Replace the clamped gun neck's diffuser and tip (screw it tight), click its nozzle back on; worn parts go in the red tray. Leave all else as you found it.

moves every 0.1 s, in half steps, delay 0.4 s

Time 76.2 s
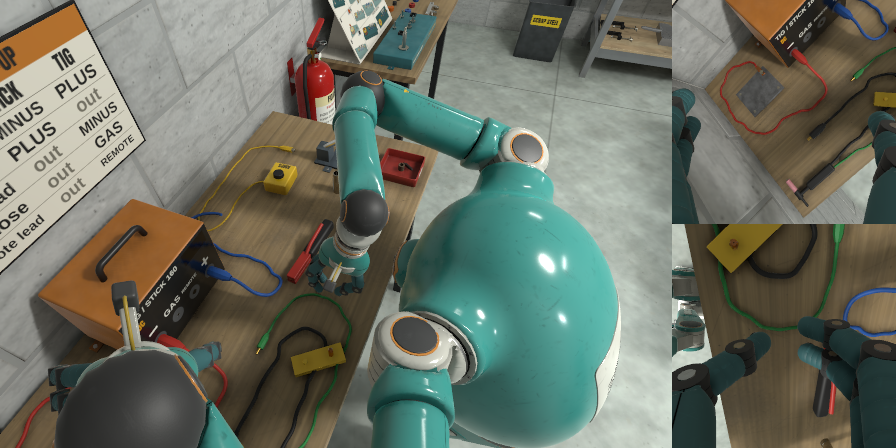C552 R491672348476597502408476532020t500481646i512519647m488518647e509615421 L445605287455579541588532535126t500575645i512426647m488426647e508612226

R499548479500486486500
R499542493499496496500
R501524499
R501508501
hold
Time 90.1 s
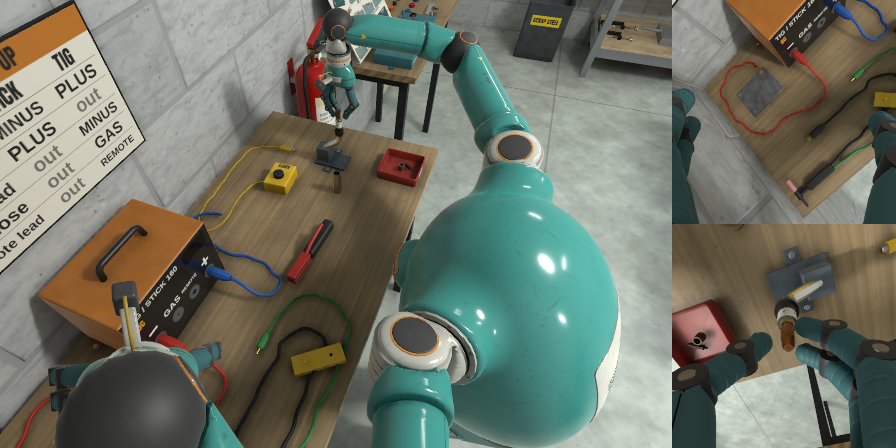C552 R498664482500600500428500569015t500483645i512516646m488516646e570623478 L445605287455579541588532535126t500575645i512426647m488426647e508612226

Rt500504500m500496500
Rt500504500m500495500
Rt500504500m500495500
Rt500499500i500499500m500500499
R500500500500508500500t500506497i500493498m500497498
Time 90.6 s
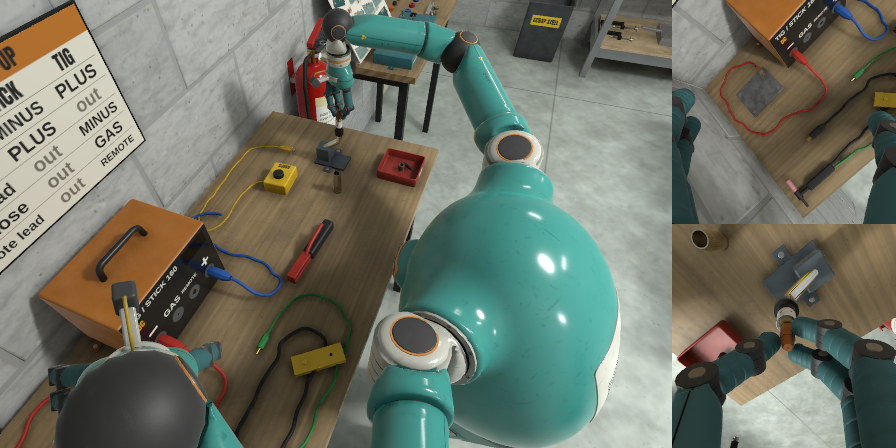C552 R498664482500600500446500584005t500489645i512514647m488510646e570623478 L445605287455579541588532535126t500575645i512426647m488426647e508612226

R500500497500550500500t500509495i500491497m500495497
R500500494500594500500t500507496i500493497m500496498
R497500494501614501500t500507497i500493497m500496499e500486497
R494498494501620501500t500508496i500491496m500496498
R494498494500620500500t500510495i500490496m500495498
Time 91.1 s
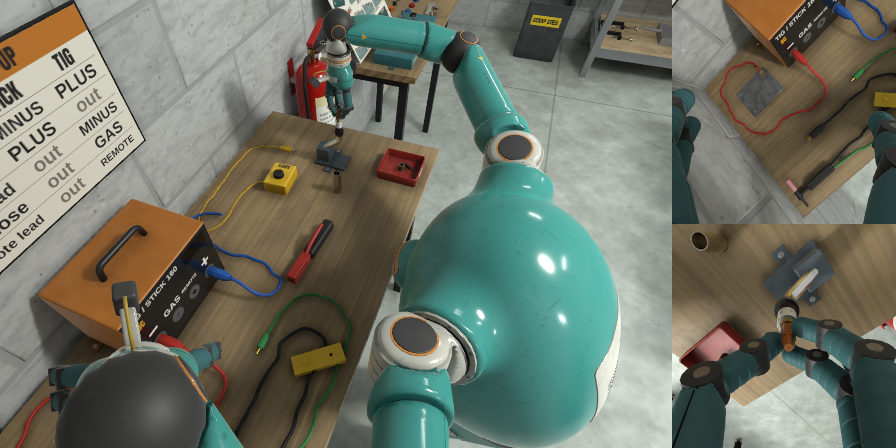C552 R498664482500600500452500588000t500493645i512513647m488505645e570623478 L445605287455579541588532535126t500575645i512426647m488426647e508612226

R494500497500618500500t500512494i500488496m500494497
R493498499501620501500t500514493i500487495m500493497
R493498499501620501500t500515492i500485494m500492496
R493500501500620500500
R494500503500620500500m500492496e497490497
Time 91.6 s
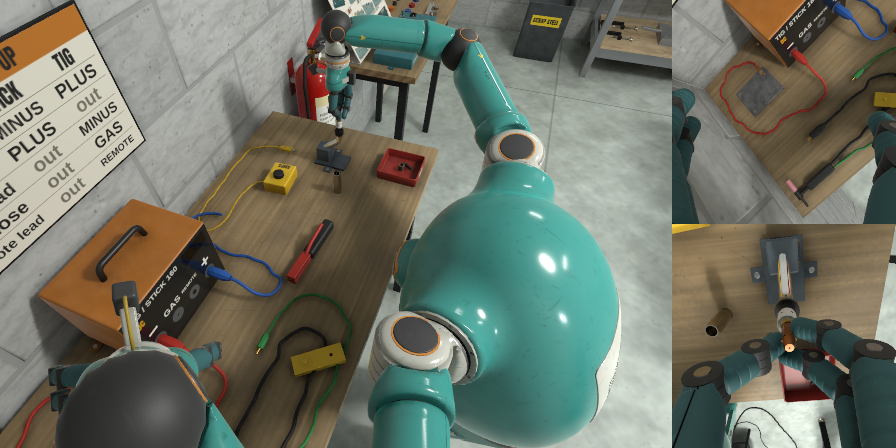C552 R497664480500600500554500584000t500494644i512513646m488502644e570621478 L445605287455579541588532535126t500575645i512426647m488426647e508612226

R494498503500620500500
R496498504501620501500
R497500506501620501500
R499500504500620500500
R500498506500620500500e499490499
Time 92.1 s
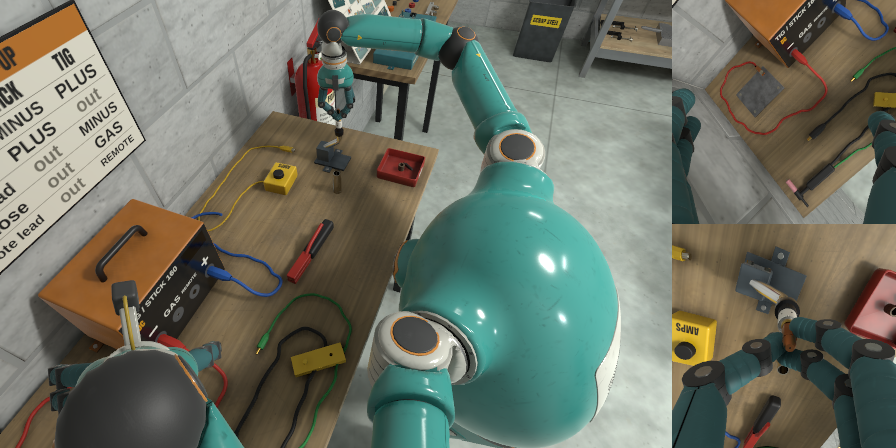C552 R495664481500600500599500489000t500494644i512512646m488501644e568620477 L445605287455579541588532535126t500575645i512426647m488426647e508612226

R500498506500618500500
R501500504500620500500
R504498504500618500500
R504498504501620501500
R506500503503620500500e506490497
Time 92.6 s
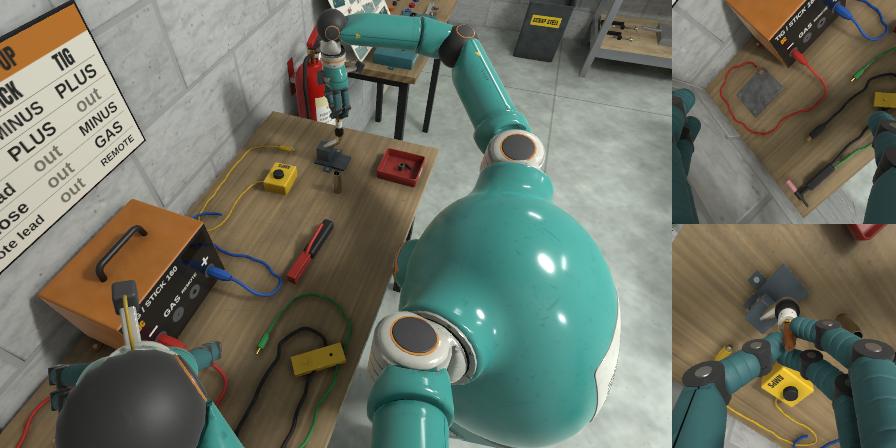C552 R495664482500600500534500406000t500494644i512512646m488501644e568619477 L445605287455579541588532535126t500575645i512426647m488426647e508612226

R506498500500618500500
R506500500500610500500t500511494i500488495m500494497
R503500500500568500500t500504498i500496498m500498499
R500498500500520500500t500499500i500501500m500501500
R499500499500496500500t500498500i500502500m500502500
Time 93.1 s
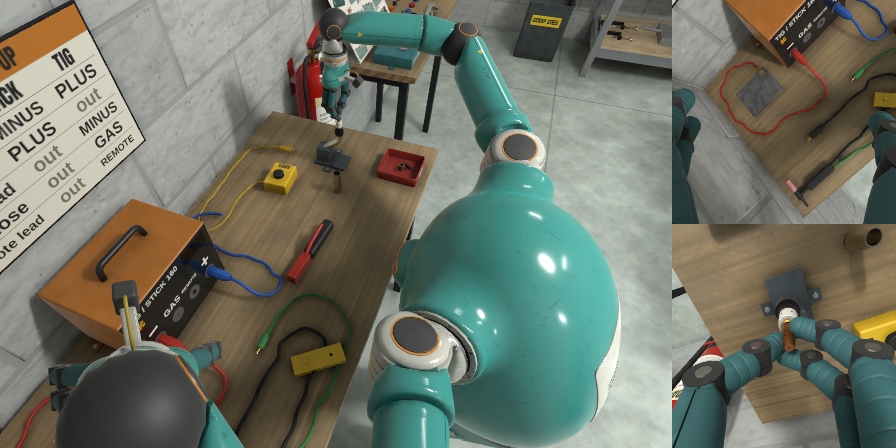C552 R496664483500600500431500428000t500494644i512512646m488501644e569617476 L445605287455579541588532535126t500575645i512426647m488426647e508612226

R499500499500484500500t500497500i500503500m500503500
R497500500500446500500t500497500i500504500m500505500
R494500500500404500500t500492500i500506500m500511501
R494500497500386500500i500502500m500511502e493500501
R494500497500382500500t500494501m500509502
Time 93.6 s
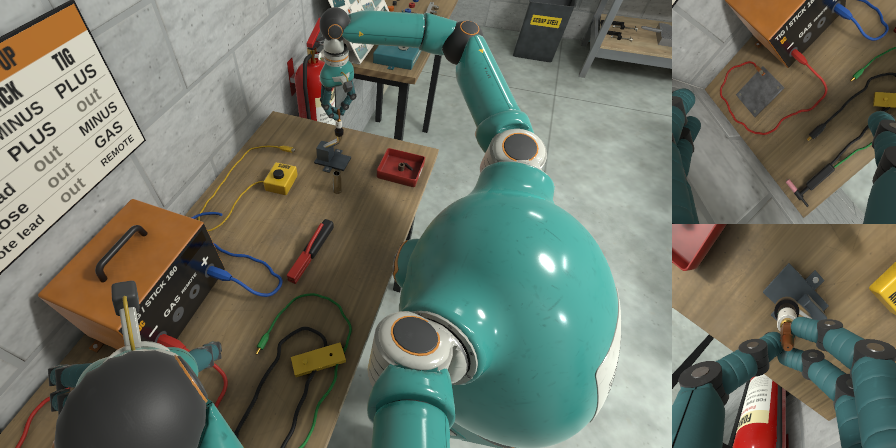C552 R497664483500600500408500460000t500492645i512514646m488502644e570616476 L445605287455579541588532535126t500575645i512426647m488426647e508612226

R496500496500382500500m500505502
R497502494499380499500i500499500m500503501
R499500493499382499500
R499500493500382500500
R500500494500382500500e501502501
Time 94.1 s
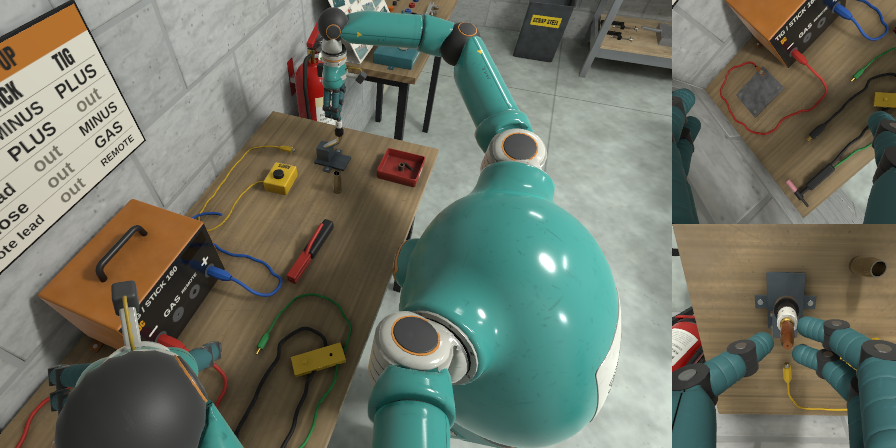C552 R495664483500600500478500403016t500483645i512518646m488514646e569617476 L445605287455579541588532535126t500575645i512426647m488426647e508612226

R501500493500380500500
R503500494500380500500
R504496496500382500500
R506500497500382500500
R507500499499380499500e507502501
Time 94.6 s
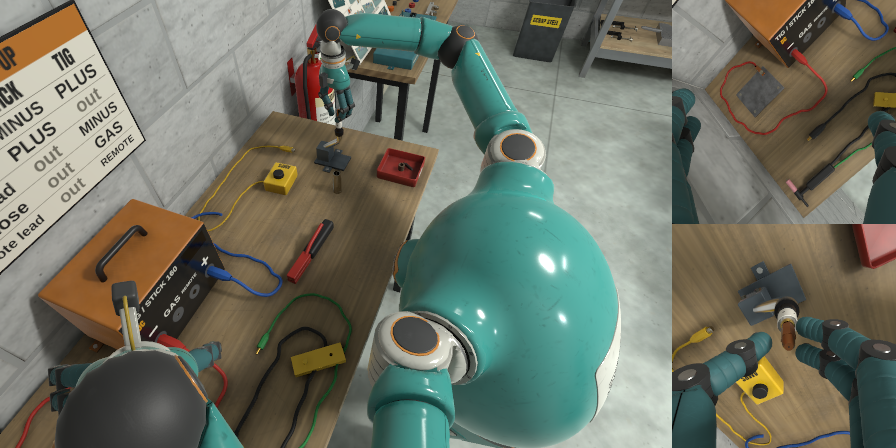C552 R495664481500600500569500428018t500482645i512517646m488516646e568619477 L445605287455579541588532535126t500575645i512426647m488426647e508612226

R507500499499382499500
R507500499500382500500
R507502501500382500500
R507500504500382500500
R506500506499382499500e504502501
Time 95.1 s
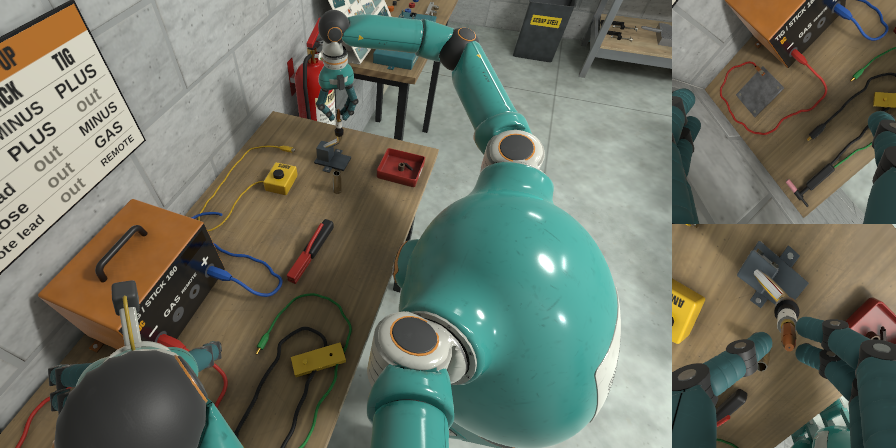C552 R496664480500600500591500541018t500482645i512517646m488516646e569621477 L445605287455579541588532535126t500575645i512426647m488426647e508612226

R503500506499382499500e503500500
R500500506500380500500
R500500506500382500500
R500502506499382499500
R499498507499388499500
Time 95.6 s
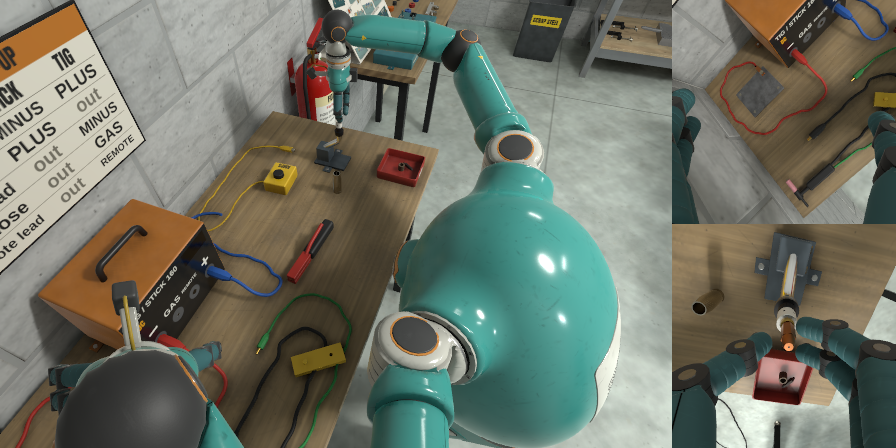C552 R498664481500600500516500599018t500482645i512517646m488516646e570622478 L445605287455579541588532535126t500575645i512426647m488426647e508612226

R499500504500428500500
R499500501500474500500
R500500500500496500500
hold
Rt500504500i500496500m500496500
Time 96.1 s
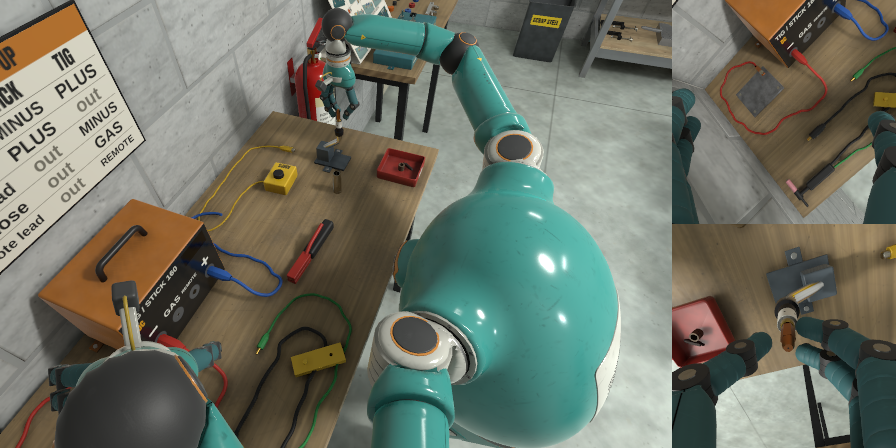C552 R498664483500600500416500555018t500482645i512517646m488516646e570624478 L445605287455579541588532535126t500575645i512426647m488426647e508612226

R500500500500504500500t500505500
R501500501500506500500t500505500i500495500m500496500
Rt500505500i500495500m500495500
R500500500t500505500i500498500
Rt500505500i500501500m500495500
Rt500505500m500495500
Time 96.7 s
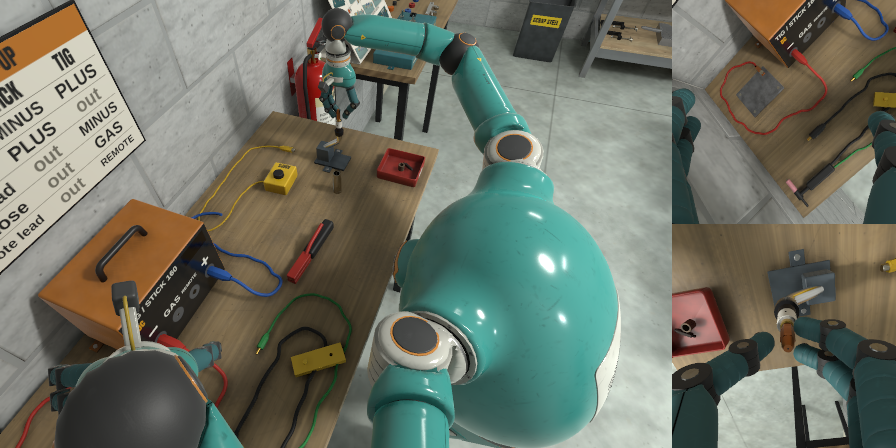C552 R498664483500600500414500551012t500485645i512515646m488514646e570624478 L445605287455579541588532535126t500575645i512426647m488426647e508612226

Rt500500499m500495500
Rt500503498i500496499m500499499
Rt500508496i500492497m500496497
R500500500500508500500t500509496i500492497
R500500497500550500500e504490499
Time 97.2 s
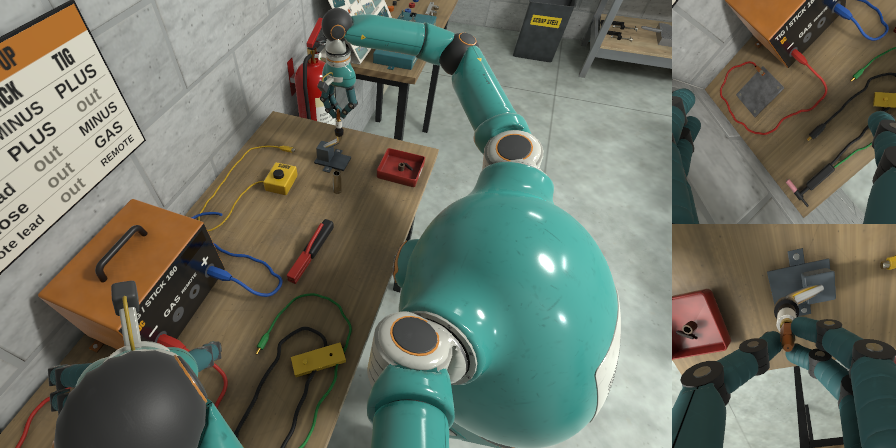C552 R498664483500600500415500553003t500491646i512513647m488508647e570624478 L445605287455579541588532535126t500575645i512426647m488426647e508612226

R501500496500594500500m500498499
R500498494501614501500i500493497
R499500493501618501500t500510496i500491497m500496499
R497500494500622500500t500512494i500490496m500495498
R497500494500620500500t500513493i500488495m500494497
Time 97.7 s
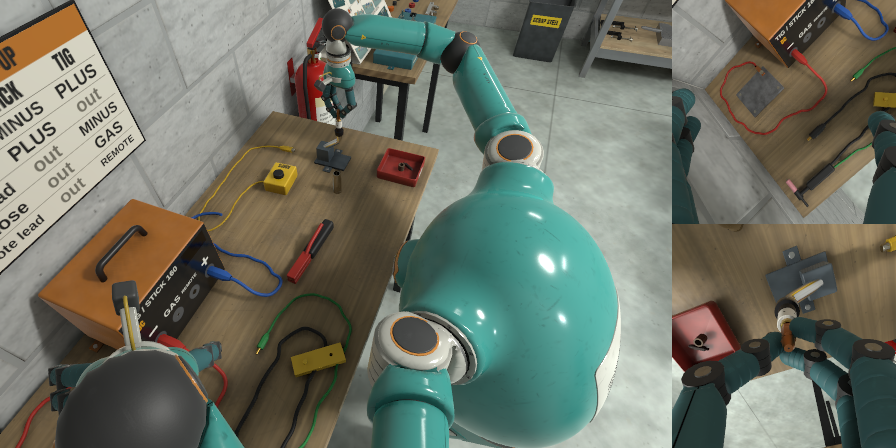C552 R498664482500600500431500572000t500493645i512512646m488504644e570623478 L445605287455579541588532535126t500575645i512426647m488426647e508612226

R496500496500620500500t500514492i500486494m500493496e497488497
R494500497500620500500t500516491i500485493m500492496
R493498499500620500500i500485494
R494498500500618500500t500515492
R494498500501620501500
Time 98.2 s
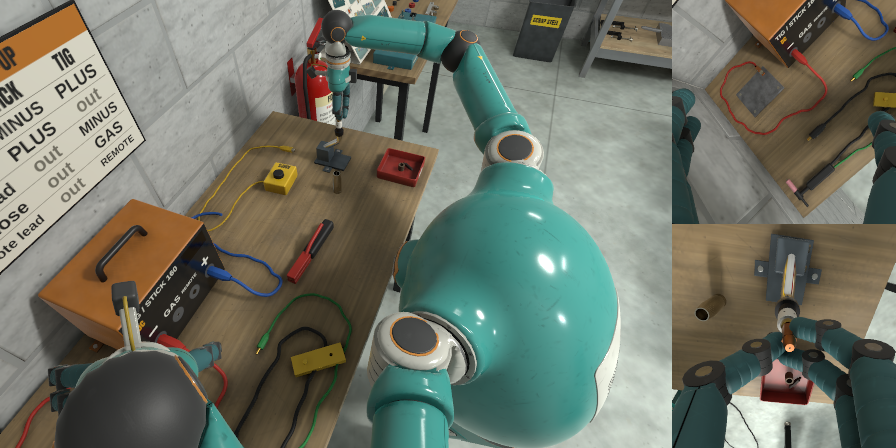C552 R497664480500600500533500594000t500494644i512512646m488502644e570623478 L445605287455579541588532535126t500575645i512426647m488426647e508612226

R494500503503620500500
R494498503500620500500e494492497
R496498504500620500500
R497500506500620500500
R499498504501620501500
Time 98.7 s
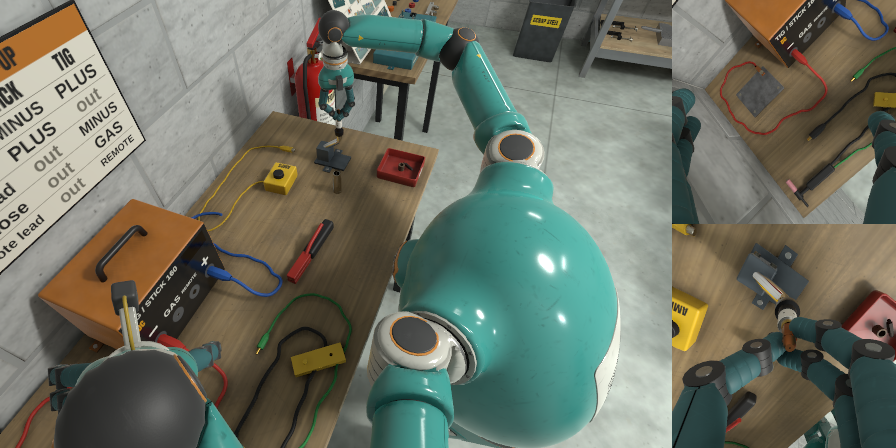C552 R496665480500600500599500512000t500494644i512512646m488501643e569621477 L445605287455579541588532535126t500575645i512426647m488426647e508612226

R500498506501620501500e501490499
R500498506500618500500
R501498504500620500500
R503500503500620500500
R504500504501620501500
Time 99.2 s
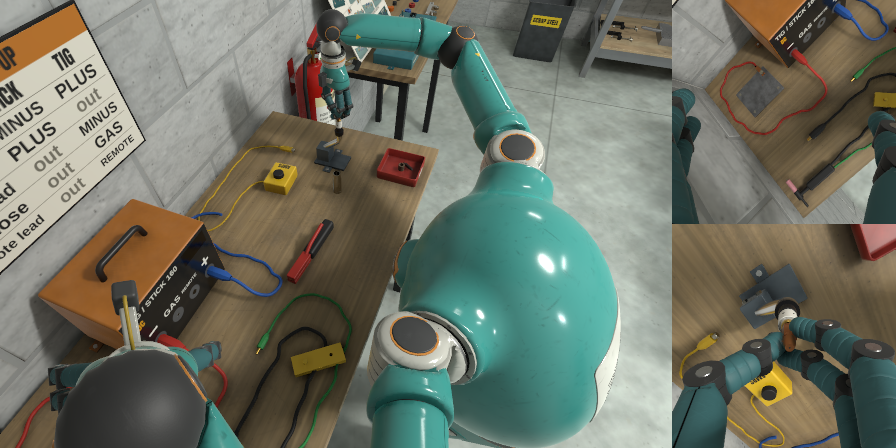C552 R495665482500600500554500416000t500494644i512512646m488501643e568620477 L445605287455579541588532535126t500575645i512426647m488426647e508612226

R506498503501620501500e506488500
R506498500500620500500
R506500500500612500500t500512494i500488495m500495497
R503500500500566500500t500504498i500496498m500498499
Rt500499500i500501500m500501500
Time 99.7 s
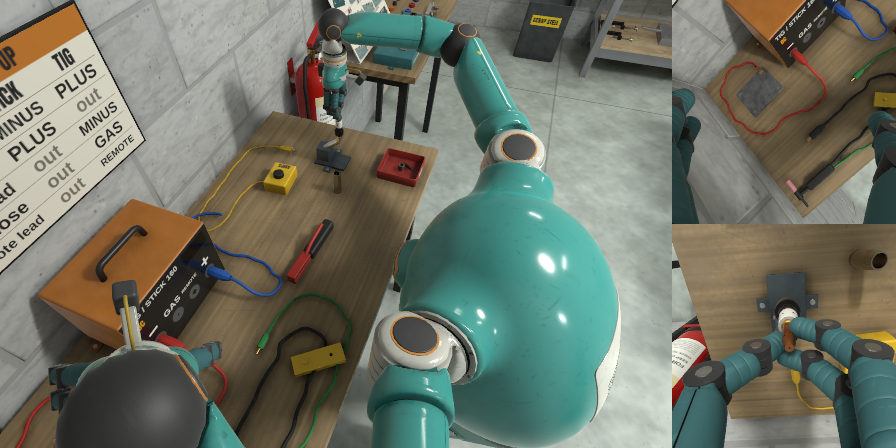C552 R496665483500600500449500414000t500494644i512512646m488501643e569618477 L445605287455579541588532535126t500575645i512426647m488426647e508612226

R499500499500498500500t500498500i500502500m500502500
R497500500500484500500t500497500i500503500m500504500
R497500500500444500500t500497499i500504500m500505500
R496500499500404500500t500492500i500506500m500510502
R494500497499384499500i500502500m500510502e492500500
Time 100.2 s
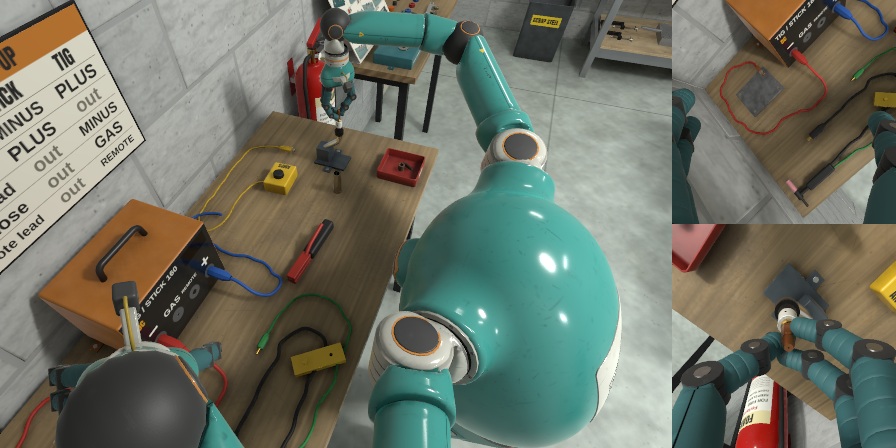C552 R497664483500600500408500461000t500492645i512513647m488502644e570616476 L445605287455579541588532535126t500575645i512426647m488426647e508612226

R494500497499380499500t500494501m500509502
R496500496500380500500
R497500494500380500500i500499500m500503501
R497500494500382500500m500502501
R499500493500382500500
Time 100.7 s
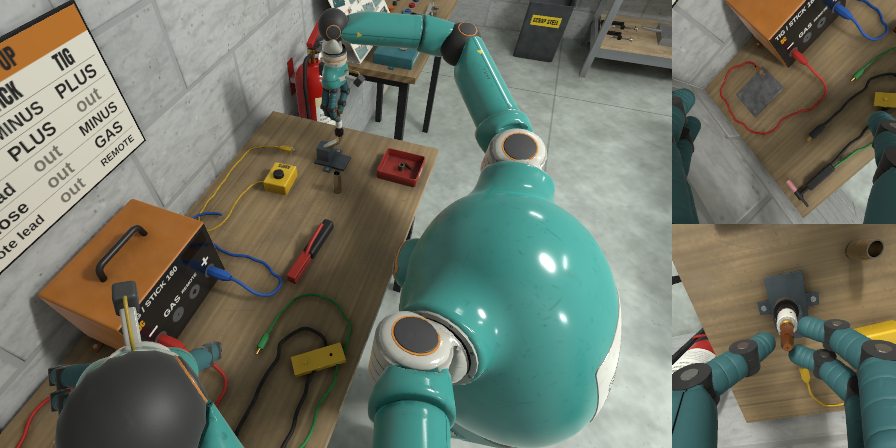C552 R495665483500600499457499410014t500484645i512518647m488512645e569617476 L445605287455579541588532535126t500575645i512426647m488426647e508612226

R501500493500380500500
R501500493500380500500e501502501
R503500494500382500500
R504500496499382499500
R506500497499382499500
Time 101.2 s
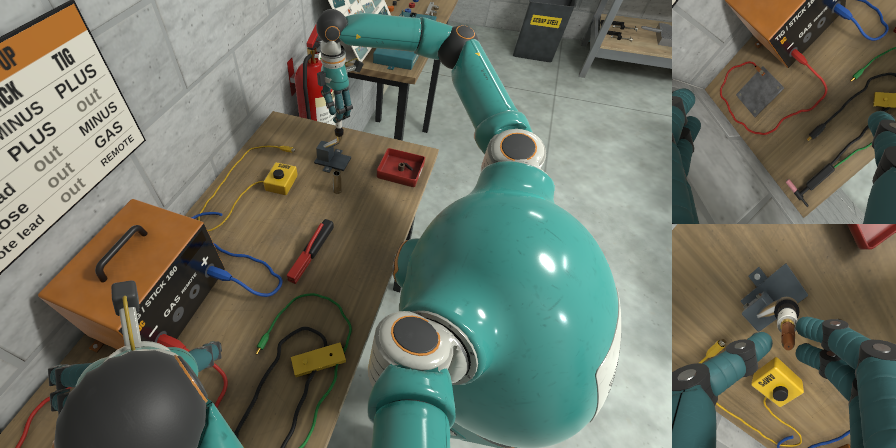C552 R495664481500600500563500422017t500482645i512517646m488517646e568619477 L445605287455579541588532535126t500575645i512426647m488426647e508612226

R506500497500380500500e507498501
R507500499500380500500
R508498500499380499500
R507500501499380499500
R506500506499382501500
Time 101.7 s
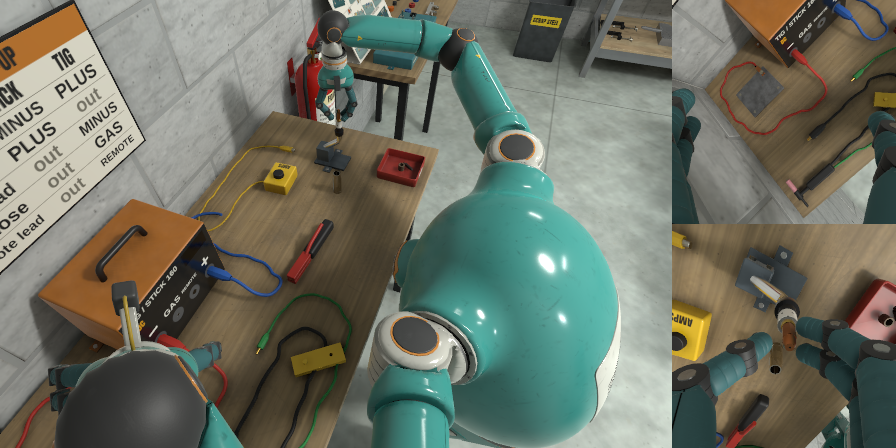C552 R496665480500600500598500521017t500482645i512517646m488517646e568621477 L445605287455579541588532535126t500575645i512426647m488426647e508612226

R506500506499380501500
R503500506500380500500
R500502506500380500500e500500500
R500500506499380499500
R501498507500380500500
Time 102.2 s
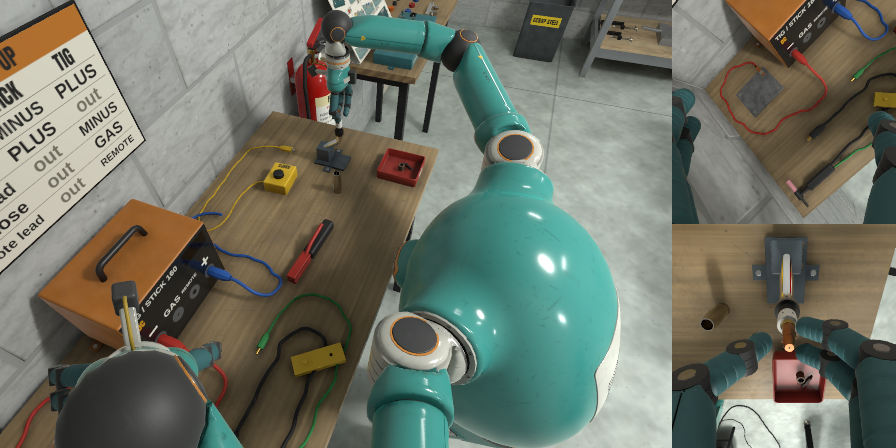C552 R498664481500600500524500597017t500482645i512517646m488517646e570622478 L445605287455579541588532535126t500575645i512426647m488426647e508612226

R499502507500390500500
R499500504500430500500
hold
R500500500500496500500
hold
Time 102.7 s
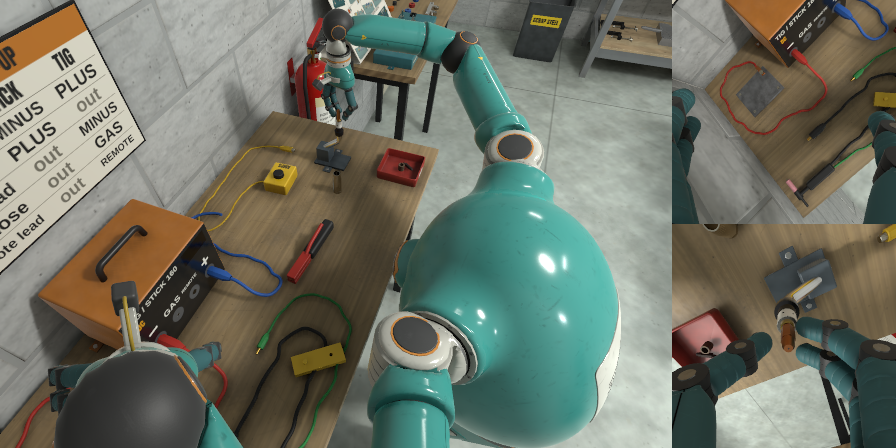C552 R498664482500600500424500565017t500482645i512517646m488517646e570623478 L445605287455579541588532535126t500575645i512426647m488426647e508612226

hold
R500498500500506500500t500504500i500496500m500496500
R500498500500510500500i500495500m500495500
Rt500505500m500495500
Rt500505500i500495500m500495500
Rt500504500i500499500m500495500
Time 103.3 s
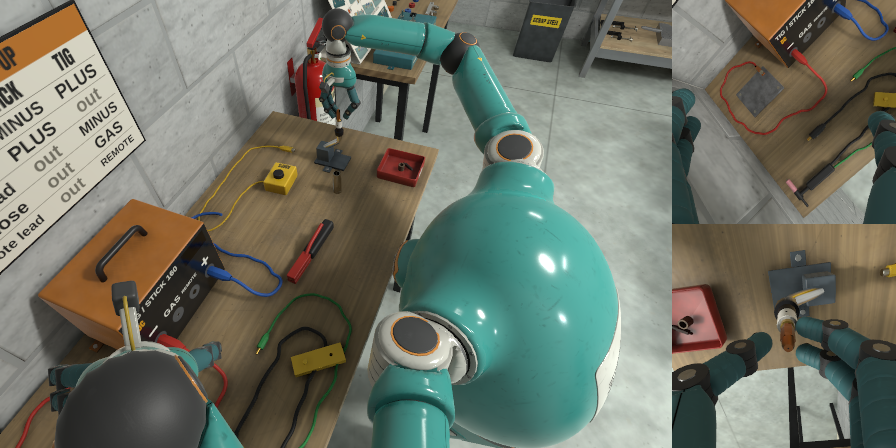C552 R498665483500600500412500547017t500482645i512517646m488517646e570624478 L445605287455579541588532535126t500575645i512426647m488426647e508612226

Rt500505500m500495500
Rt500505500i500501500m500495500
Rt500505500m500496500
Rt500505497i500493498m500496498
R500500500500508500500t500510494i500488495m500493496
